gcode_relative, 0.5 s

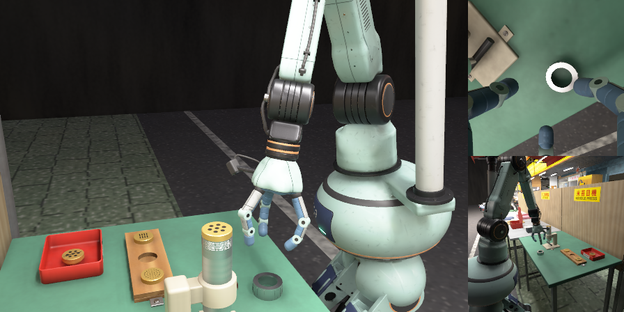R 246 291 123, 16 17 -97, -84 -50 -22, 67, tips 0 -41 146, 36 21 146, -36 21 146. Base. Camera 370 971 498, -8 -95 -30, -100 8 1

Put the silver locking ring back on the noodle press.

G91 G1 X-4.6 Y-6.2 Z-31.3 A-5.7 B4.7 C1.8 S67.5
